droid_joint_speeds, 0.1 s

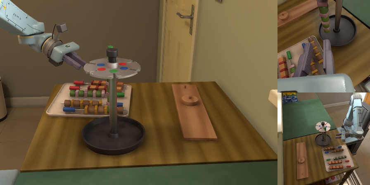R joints -51 15 16 111 -100 102 -90, 387 294 191, 78 -47 -42, -49 -87 6, 23. Torso joints 511. Base. Camera 473 -604 510, 11 90 -42, 99 -11 2

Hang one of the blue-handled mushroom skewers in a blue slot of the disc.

[0.09, 0.03, 0.28, 0.39, 0.44, -0.76, 0.50, 0.69, 0.000, 0.000, 0.000, 0.00]
